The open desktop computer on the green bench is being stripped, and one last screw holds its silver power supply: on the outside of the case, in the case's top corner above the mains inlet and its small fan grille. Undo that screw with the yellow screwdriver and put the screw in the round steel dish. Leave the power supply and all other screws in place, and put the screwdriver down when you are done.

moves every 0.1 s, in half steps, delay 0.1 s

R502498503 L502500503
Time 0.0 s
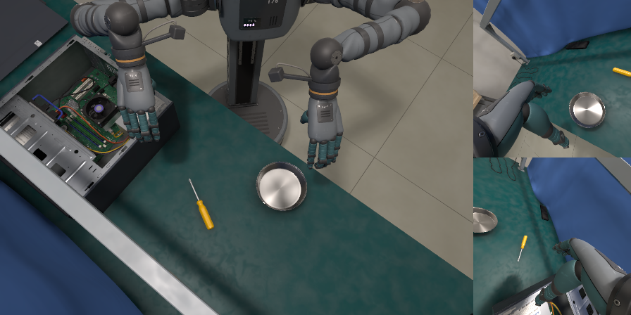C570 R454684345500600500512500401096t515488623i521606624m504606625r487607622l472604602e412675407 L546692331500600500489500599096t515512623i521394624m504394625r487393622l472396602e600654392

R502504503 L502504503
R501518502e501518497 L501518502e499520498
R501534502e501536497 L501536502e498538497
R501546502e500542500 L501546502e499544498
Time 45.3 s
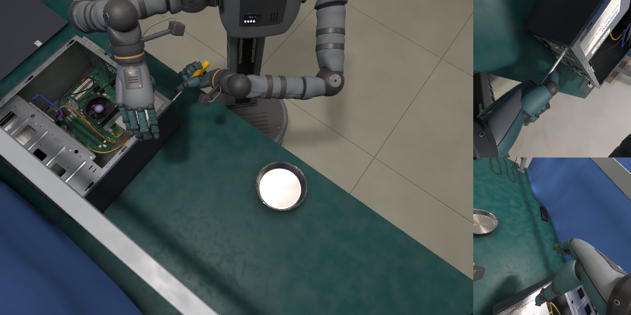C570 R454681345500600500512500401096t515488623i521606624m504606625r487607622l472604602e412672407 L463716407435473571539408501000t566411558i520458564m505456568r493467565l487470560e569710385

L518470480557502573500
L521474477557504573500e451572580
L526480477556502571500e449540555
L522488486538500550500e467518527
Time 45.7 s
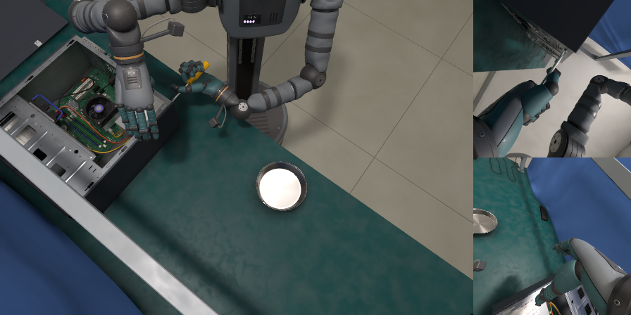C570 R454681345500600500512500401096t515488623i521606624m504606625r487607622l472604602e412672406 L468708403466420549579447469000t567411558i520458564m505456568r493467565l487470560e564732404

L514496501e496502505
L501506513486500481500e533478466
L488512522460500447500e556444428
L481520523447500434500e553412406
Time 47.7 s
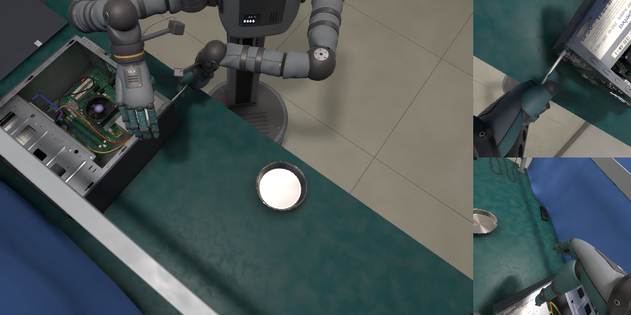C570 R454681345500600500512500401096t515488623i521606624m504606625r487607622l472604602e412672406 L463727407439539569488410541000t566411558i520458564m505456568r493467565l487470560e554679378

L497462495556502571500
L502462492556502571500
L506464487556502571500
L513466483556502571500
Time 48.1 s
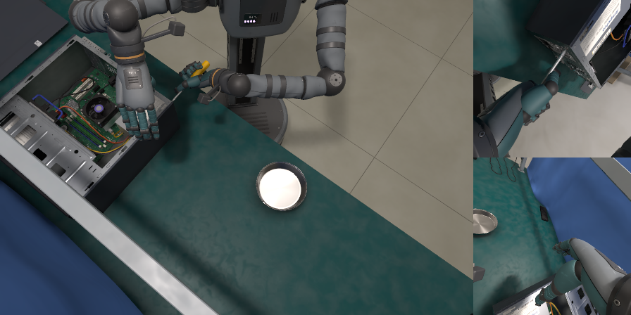C570 R454681345500600500512500401096t515488623i521606624m504606625r487607622l472604602e412672407 L462716407435475572538408502000t566411558i520458564m505456568r493467565l487470560e569707384

L517470478557502573500
L520476476557502573500e454580585
L526480477557502573500e448546560
L521486480541500552500e459520532
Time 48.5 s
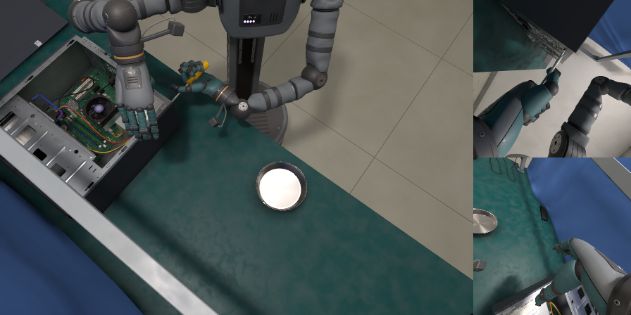C570 R454681345500600500512500401096t515488623i521606624m504606625r487607622l472604602e412672406 L468708403465420549579446470000t566411558i520458564m505456568r493467565l487470560e565731403

hold
L501500494503500505500
hold
L500502496501500502500
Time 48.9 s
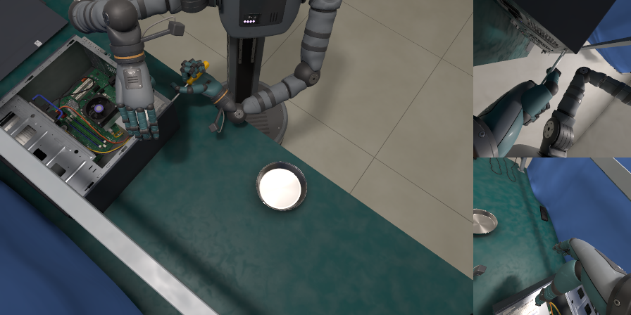C570 R454681345500600500512500401096t515488623i521606624m504606625r487607622l472604602e412672406 L470706401478410539586464464000t566411558i520458564m505456568r493467565l487470560e560734408

L503502501
L507502507e509498495
L499508514483500480500
L488512522460502450500
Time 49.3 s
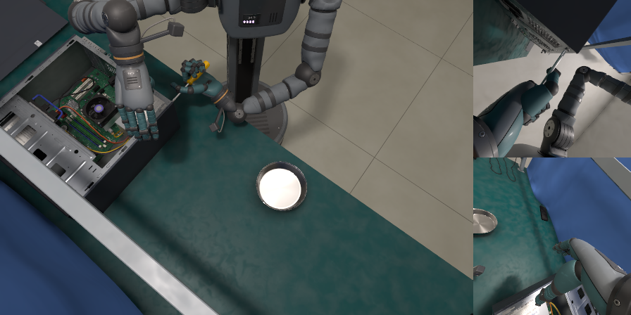C570 R454681345500600500512500401096t515488623i521606624m504606625r487607622l472604602e412672406 L470707402476411540585462465000t566411558i520458564m505456568r493467565l487470560e561734407

L484518524447502434500
L482524520445500430500
L484528517445500430500
L490532514445500430500e487366426
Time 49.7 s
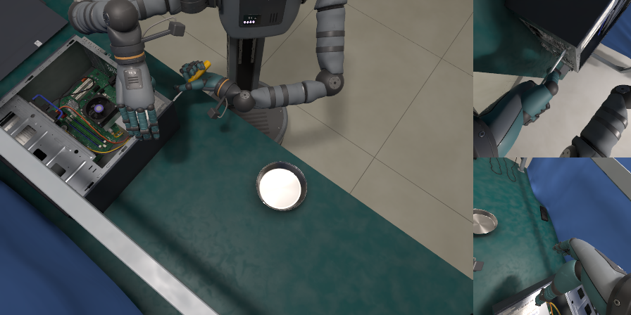C570 R454681345500600500512500401096t515488623i521606624m504606625r487607622l472604602e412672406 L465713407442454567554416489000t566411558i520458564m505456568r493467564l487470560e572717390

L494534509445500430500e461374449
L498536504445500430500e438390468
L503536501443500430500e421412486
L506534494444498431500e413428500
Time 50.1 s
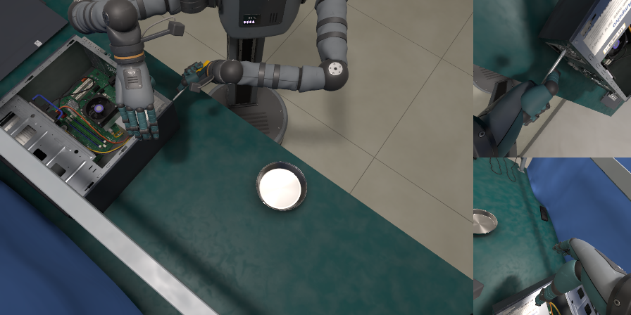C570 R454681345500600500512500401096t515488623i521606624m504606625r487607622l472604602e412672406 L463724409435519574504404528000t567411558i520458564m505456568r493467564l487470560e565690378

L506522491461496451500e431460507
L502508496e468494506
L500502500498500497500e488508503
L499498498
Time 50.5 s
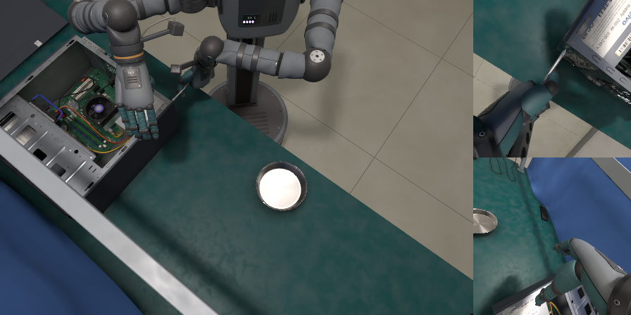C570 R454681345500600500512500401096t515488623i521606624m504606625r487607622l472604602e412672406 L464730407445552565478416549000t566411558i520458564m505456568r493467564l487470560e552680378

L498498497
L495500496
L492488495515500521500
L490472499540502550500e567576498
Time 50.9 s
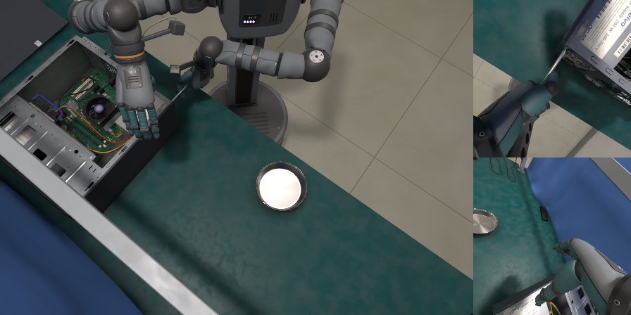C570 R454681345500600500512500401096t515488623i521606624m504606625r487607622l472604602e412672406 L463729407443550565479415548000t566411558i520458564m505456568r493467565l487470560e551681378

L494464499553502566500e581610513
L497460495556502571500e567630536
L502462492556502571500
L506464487556502571500
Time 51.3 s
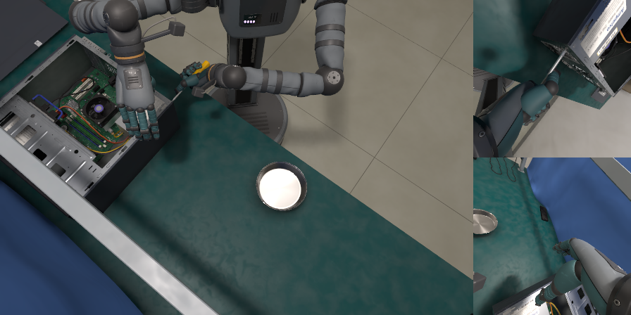C570 R454681345500600500512500401096t515488623i521606624m504606625r487607622l472604602e412672406 L462719408433491574525404512000t566411558i520458564m505456568r493467565l487470560e566702381

L513468483557502573500
L517470478557500573500
L520476476557502573500e454572582
L526480477556502571500e449542558
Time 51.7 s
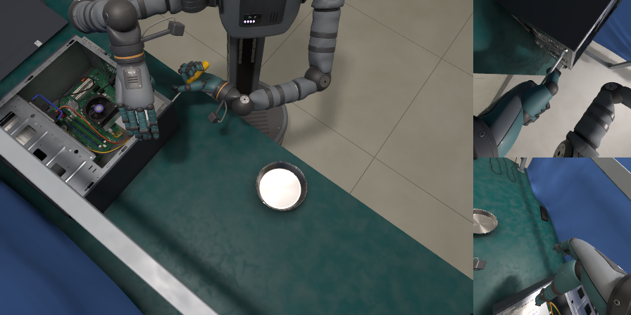C570 R454681345500600500512500401096t515488623i521606624m504606625r487607622l472604602e412672406 L466709404455431557571434476000t566411558i520458564m505456568r493467565l487470560e567729400

L524486485539500551500e465518531
L516496499e494504509
L503506512488500484500e530480469
L488512522462500450500e557450429
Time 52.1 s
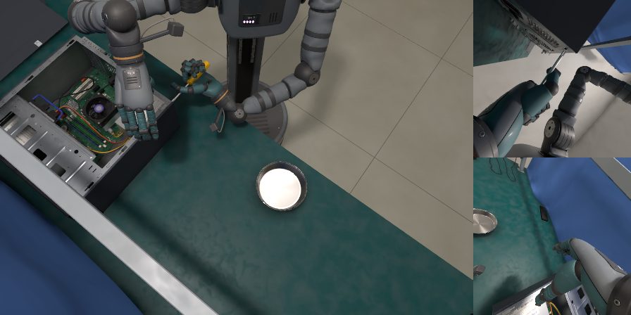C570 R454681345501600500512500401096t515488623i521606624m504606625r487607622l472604602e412672406 L470707402476412541585461465000t566411558i520458564m505456568r493467564l487470560e561734408

L481520523448502435500e554418408
L482524520445500430500
L484528517445500430500
L490532514445500430500e485368427
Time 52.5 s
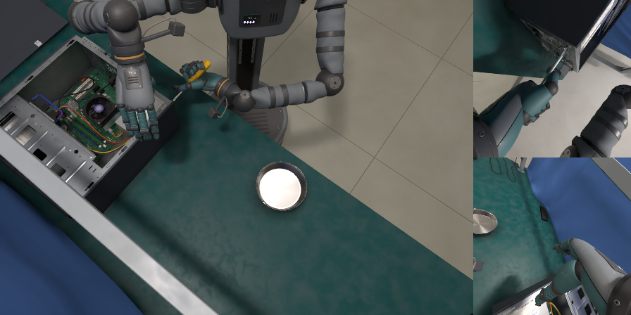C570 R454681345500600500512500401096t515488623i521606624m504606625r487607622l472604602e412672406 L465713407442454567554416489000t566411558i520458564m505456568r493467564l487470560e572717390

L494534509445500430500e460366447
L498534504445500430500e439372465
L503536498444498429500e418380485
L507536496444498431500
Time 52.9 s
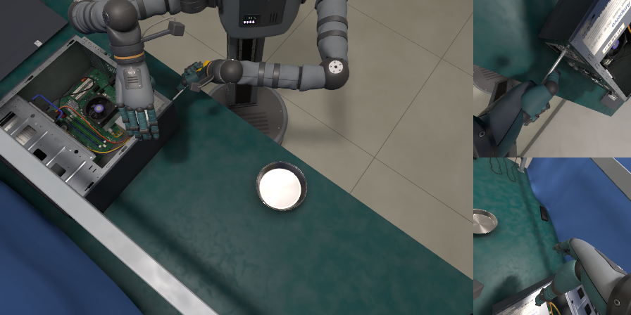C570 R454681345500600500512500401096t515488623i521606624m504606625r487607622l472604602e412672406 L463724409435519574504404528000t566411558i520458564m505456568r493467564l487470560e565688377

L506522494461498451500
L502508496
L502500499498500497500
L501498497
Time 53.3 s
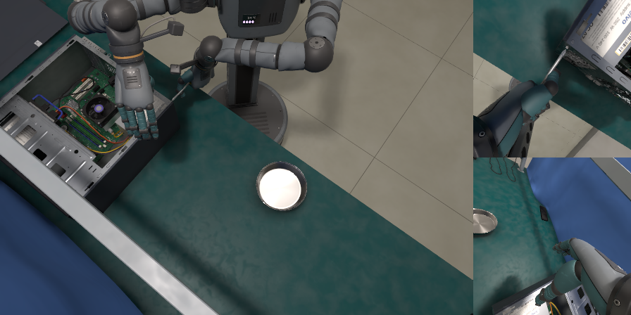C570 R454681345500600500512500401096t515488623i521606624m504606625r487607622l472604602e412672406 L464730407445552565478416549000t566411558i520458564m505456568r493467564l487470560e551671379

L495498496
L493498497
L492488498516500523500
L488472500539502551500
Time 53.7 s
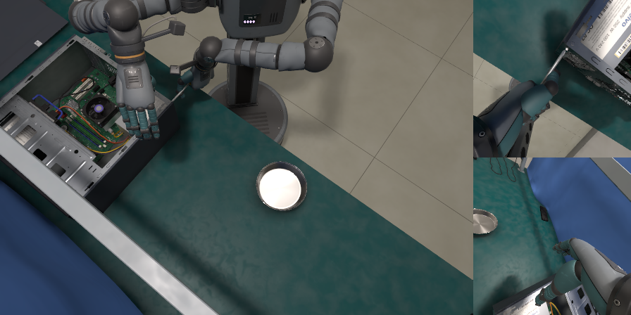C570 R454681345500600500512500401096t515488623i521606624m504606625r487607622l472604602e412672406 L463729407443550565479415547000t566411558i520458564m505456568r493467565l487470560e550671379

L494462499553502566500
L497460495556502571500
L502462492556502571500
L508464486556502571500
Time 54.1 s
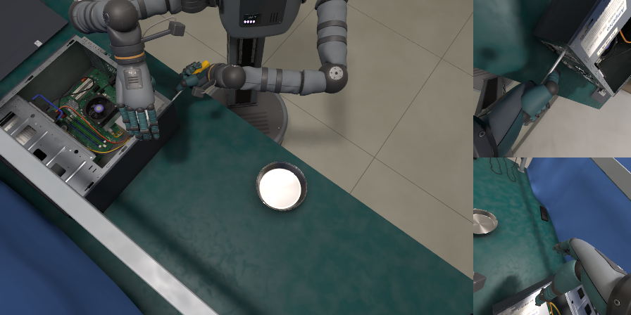C570 R454681345500600500512500401096t515488623i521606624m504606625r487607622l472604602e412672406 L462719408433491574525404511000t566411558i520458564m505456568r493467565l487470560e566696379

L513468483556502571500
L517472478557500573500
L520476476557502573500e453590592
L526478477556500571500e445554567
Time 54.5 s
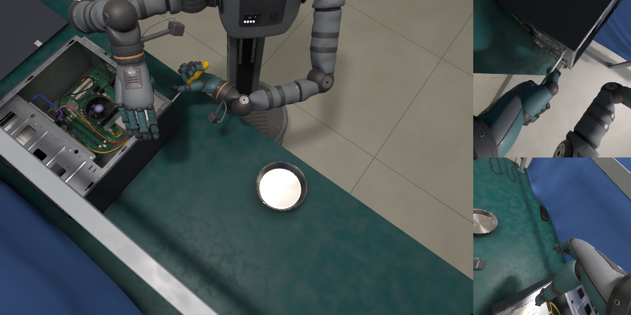C570 R454681345500600500512500401096t515488623i521606624m504606625r487607622l472604602e412672406 L466709404455431557571434476000t567411558i520458564m505456568r493467565l487470560e568726397

L521488480539500551500e457522536
L510496489516500523500e477506512
Le491500501
hold
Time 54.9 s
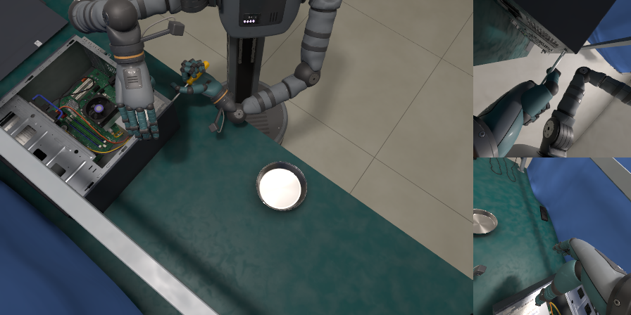C570 R454681345500600500512500401096t515488623i521606624m504606625r487607622l472604602e412672406 L470706401479410538586464464000t566411558i520458564m505456568r493467565l487470560e561734407

hold
L503502501498500501500
L507502507497500502500e507496493
L501508516481502481500e532474461
L489512523458502451500e555444429
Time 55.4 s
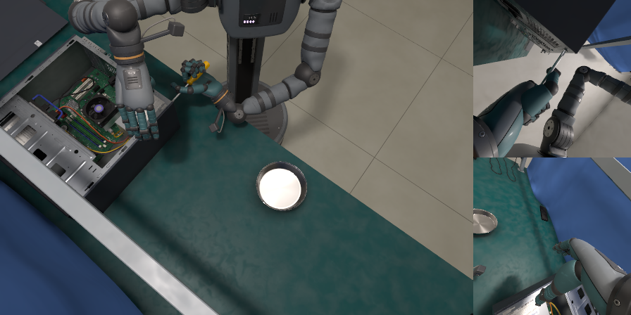C570 R454681345500600500512500401096t515488623i521606624m504606625r487607622l472604602e412672406 L471706401479410539586464464000t566411558i520458564m505456568r493467564l487470560e561733407

L482518525446502435500e553414411
L480524522445500430500e534384404
L484530517445500430500e511364411
L490530514446500432500e487366433
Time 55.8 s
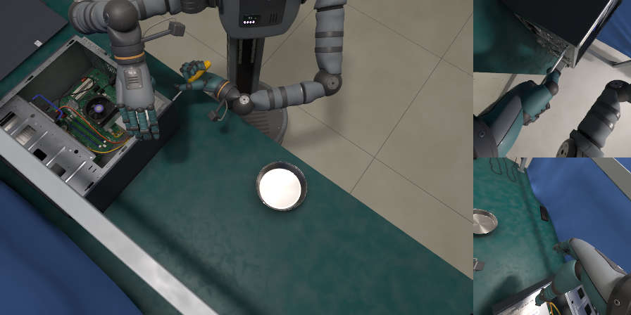C570 R454681345500600500512500401096t515488623i521606624m504606625r487607622l472604602e412672406 L465712407447447566559421484000t566411558i520458564m505456568r493467564l487470560e572715389

L494530509447500434500e463368452
L498534504447500434500e443376469
L503536501446498432500e429400488
L507536496445498430500e415428503
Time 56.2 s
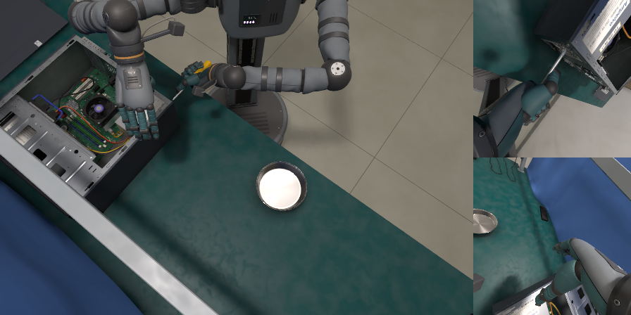C570 R454681345500600500512500401096t515488623i521606624m504606625r487607622l472604602e412672406 L463722409435508576513403521000t566411558i520458564m505456568r493467564l487470560e565687377

L507526493456498447500e428460509
L502510496478498476500
L501500497
L498498497
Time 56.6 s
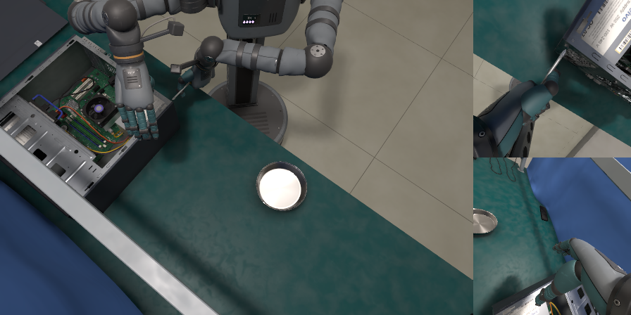C570 R454681345500600500512500401096t515488623i521606624m504606625r487607622l472604602e412672406 L464730408446553566478416549000t566411558i520458564m505456568r493467564l487470560e551676378

L496498498
L496498498
L493490497514500515500
L490476499537502545500
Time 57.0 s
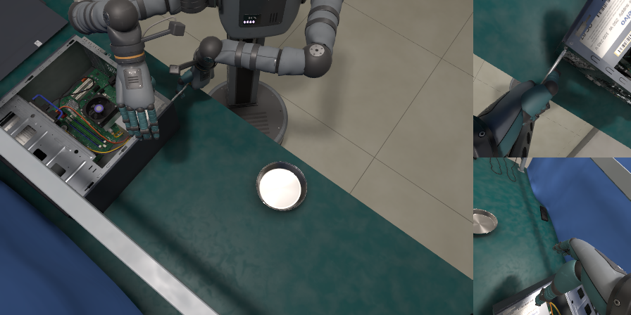C570 R454681345500600500512500401096t515488623i521606624m504606625r487607622l472604602e412672406 L464729407446553565478416549000t566411558i520458564m505456568r493467564l487470560e550676378

L491466501552502565500
L496462498555502570500
L502462492556502571500
L507464489556502571500
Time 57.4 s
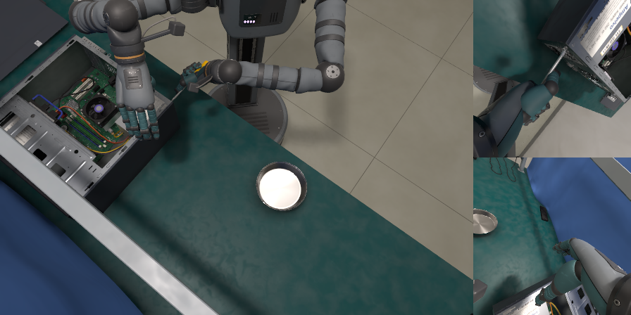C570 R454681345500600500512500401096t515488623i521606624m504606625r487607622l472604602e412672406 L462721408434503575516403518000t566411558i520458564m505456568r493467565l487470560e565698380

L511466484556502571500
L516470481557502573500
L521474477557500573500e459586589
L525480475557500573500e448552565
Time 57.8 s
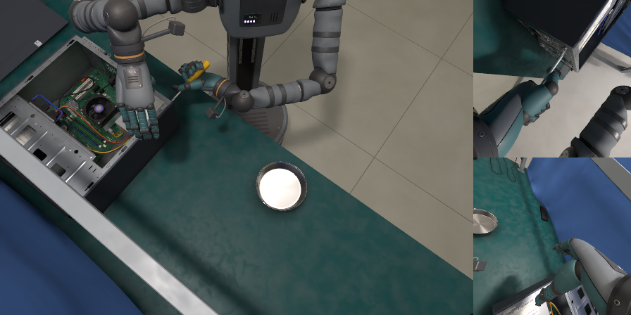C570 R454681345500600500512500401096t515488623i521606624m504606625r487607622l472604602e412672406 L465711406450440563564426481000t566411558i520458564m505456568r493467565l487470560e568726398

L524484485543500558500e458524538
L518494498520500528500e484508512
L505502511493502493500e520484476
L492510521467502457500e550454436
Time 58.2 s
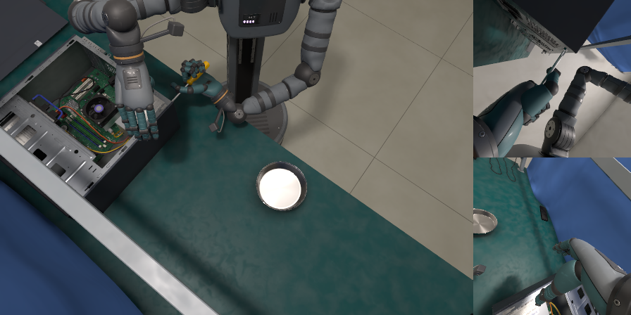C570 R454681345501600500512500401096t515488623i521606624m504606625r487607622l472604602e412672406 L470706401479411540586464464000t567411558i520458564m505456568r493467564l487470560e561734407

L484518524449500437500e556422411
L480524522445500430500
L483528518444500429500
L487532513444500431500e490364426
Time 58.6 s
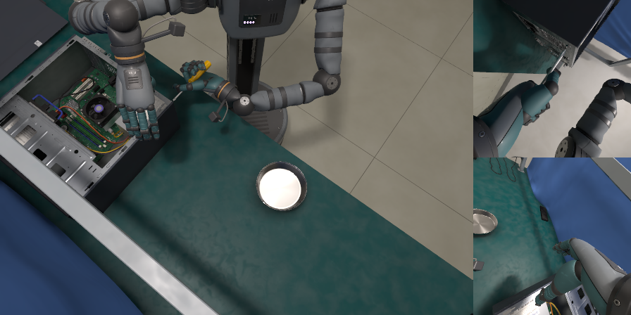C570 R454681345500600500512500401096t515488623i521606624m504606625r487607622l472604602e412672406 L466712407448444564562423483000t566411558i520458564m505456568r493467564l487470560e572718390

L492532510444500431500e465362447
L497534507445500430500e443366465
L503536501444500429500e425390485
L507536493444498429500e412420502
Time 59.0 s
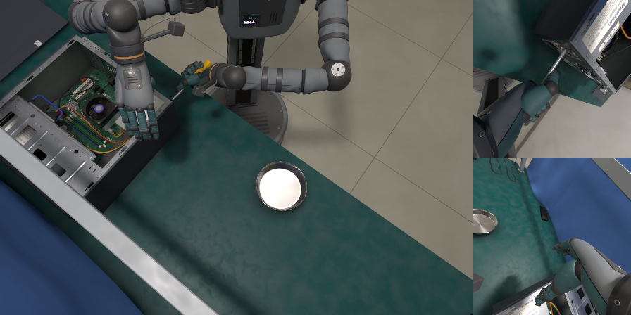C570 R454681345500600500512500401096t515488623i521606624m504606625r487607622l472604602e412672406 L463722409435507576514403521000t566411558i520458564m505456568r493467564l487470560e565687377

L506526491457496446500e426444510
L502510496480498475500e460474508
L502502499
L499498498
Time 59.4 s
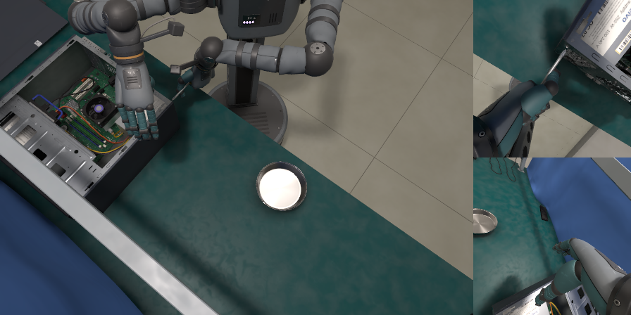C570 R454681345500600500512500401096t515488623i521606624m504606625r487607622l472604602e412672406 L464730407446552566478416549000t566411558i520458564m505456568r493467564l487470560e551674378

L498498497
L495498496
L493490497512500516500
L490476499535500545500
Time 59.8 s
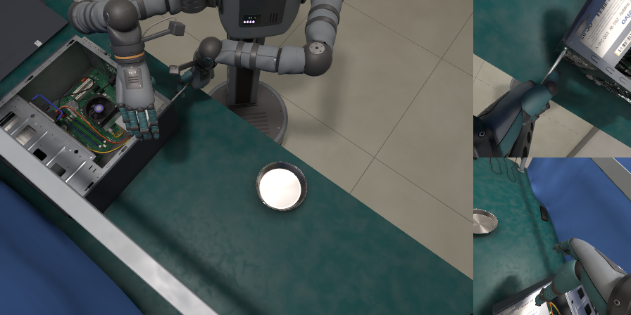C570 R454681345500600500512500401096t515488623i521606624m504606625r487607622l472604602e412672406 L464729407446552566478416549000t566411558i520458564m505456568r493467565l487470560e550675378

L491466501552502565500
L496460498556502571500
L502460492554502572500
L506462491554502572500
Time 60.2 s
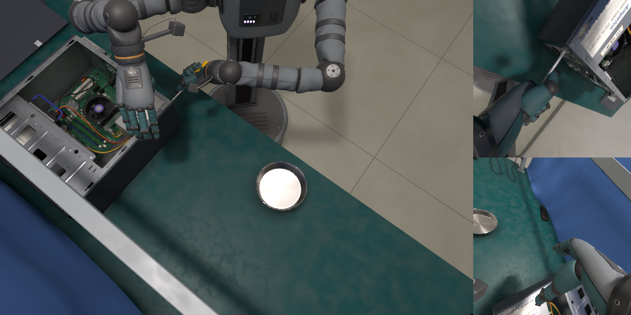C570 R454681345500600500512500401096t515488623i521606624m504606625r487607622l472604602e412672406 L462721408434503575516403518000t566411558i520458564m505456568r493467565l487470560e565697379

L513464487554500572500
L518468484554500572500
L522472482555500574500e458586587
L524476478557500573500e448552565
